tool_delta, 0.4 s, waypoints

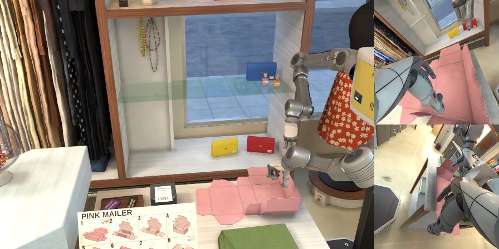R 515 998 1646, 0 100 0, -30 0 -95, 46, tips 12 8 134, 16 94 135, 7 47 80, -11 44 71. L 387 999 1376, 0 100 0, 49 -1 -87, 29, tips 15 -19 122, 16 -81 123, 6 -47 80, -11 -44 71. Base. Camera 1118, -1 45 89, 100 3 0

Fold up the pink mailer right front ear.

R501500500500500500499t500501500i500500500m500500500r500500499 L502499519501499500499t500499500i500501500m500500500r500500499 B500500499
